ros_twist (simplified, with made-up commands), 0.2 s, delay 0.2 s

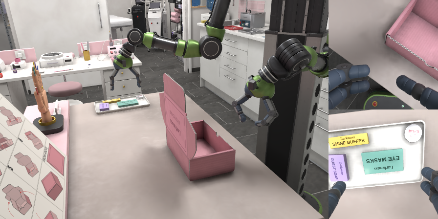R 431 -574 105, 0 0 -100, -86 51 0, 114, tips 0 -66 146, 12 65 147, -12 65 147. L 496 112 127, 43 1 -90, 1 -100 0, 34, tips 0 26 129, 12 -26 130, -12 -25 131. Base. Camera 1237 480 527, -65 -65 -39, -69 72 -5

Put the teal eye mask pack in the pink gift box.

right_twist: {linear: {x: -0.009, y: -0.014, z: -0.093}, angular: {x: -0.04, y: -0.02, z: 0.04}}
right_gripper: {position: 0.114}
right_thumb: {thumb_x: 0.000, thumb_y: 0.000, thumb_z: 0.000}
right_index: {index_x: 0.000, index_y: 0.000, index_z: 0.000}
right_middle: {middle_x: 0.000, middle_y: 0.000, middle_z: 0.000}
left_twist: {linear: {x: 0.000, y: 0.000, z: 0.000}, angular: {x: 0.00, y: 0.00, z: 0.00}}
left_gripper: {position: 0.034}
left_thumb: {thumb_x: 0.000, thumb_y: 0.000, thumb_z: 0.000}
left_index: {index_x: 0.000, index_y: 0.000, index_z: 0.000}
left_middle: {middle_x: 0.000, middle_y: 0.000, middle_z: 0.000}
cmd_vel: {linear: {x: 0.000, y: 0.000}, angular: {z: 0.00}}
